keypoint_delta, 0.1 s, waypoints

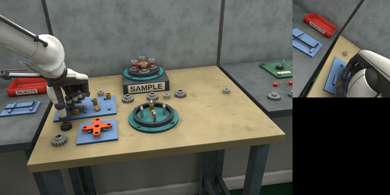R -284 431 720, 0 100 3, -2 -3 100, 9, tips 24 45 155, 25 89 156, 9 61 105, -14 57 93, -31 55 84. Base. Camera 1289, -3 47 88, 100 6 0

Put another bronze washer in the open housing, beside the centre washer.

R499503501501499502501500493t500500500i499499500m500500500r500500498l500500500
